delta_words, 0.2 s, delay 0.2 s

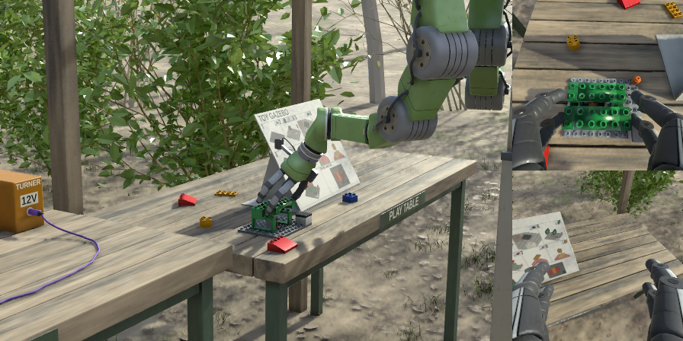R 537 246 2428, -51 58 63, 77 -1 64, 126, tips 18 -74 147, 18 74 147, -18 74 147, -18 -74 147. L 53 502 1986, -49 82 31, 54 0 84, 89, tips 18 52 146, 18 -52 147, -18 -53 146, -18 53 146. Base. Camera 585, 0 21 98, 100 0 0

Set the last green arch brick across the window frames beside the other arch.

R right 0i500500500m500500500r500500500 L left 7 down 3 away 3 open 1t500500500i500499500m500521499r500479499
